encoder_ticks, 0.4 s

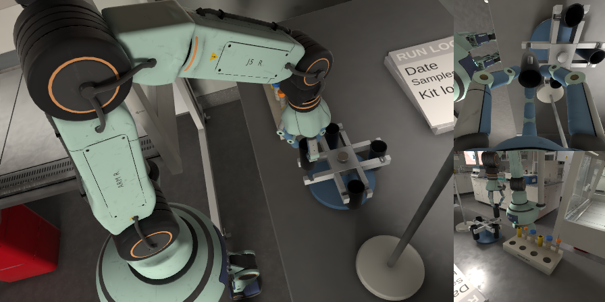R joints -22 1 123 -3 50 52, 332 131 211, 0 0 -100, 88 -47 0, 33, tips 0 -24 147, 22 13 147, -20 12 146. Torso joints 292. Base. Camera 242 -296 874, -11 57 -82, 97 -13 -22
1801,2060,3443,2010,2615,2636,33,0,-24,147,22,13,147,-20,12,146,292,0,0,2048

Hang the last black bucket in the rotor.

1802,2073,3456,2008,2589,2637,18,0,-14,144,11,5,142,-11,7,143,292,0,0,2048
